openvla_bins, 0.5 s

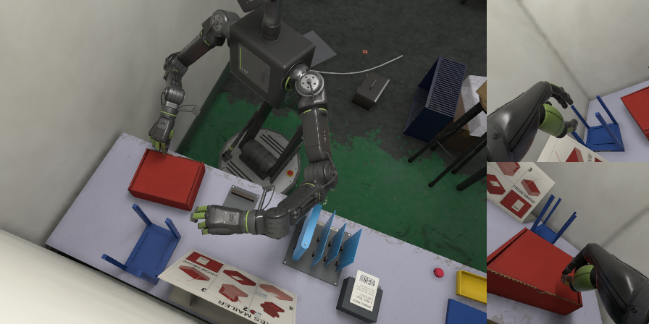R -309 -43 1306, -14 73 67, -33 60 -73, 0, tips 15 40 124, 17 51 125, 7 44 72, -10 40 64, -21 39 57. L -112 163 949, -59 28 76, 80 31 51, 31, tips 15 -24 124, 24 -71 125, 6 -70 125, -10 -40 66, -21 -39 60. Base. Camera 1280, 1 -46 -89

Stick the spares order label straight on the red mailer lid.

107 157 102 125 97 68 0 128 128 128 128 129 129 128 128 126 128 129 127 128 129 127 216 153 98 122 60 141 84 128 128 128 128 128 128 128 128 128 128 128 128 128 128 128 128 128 128
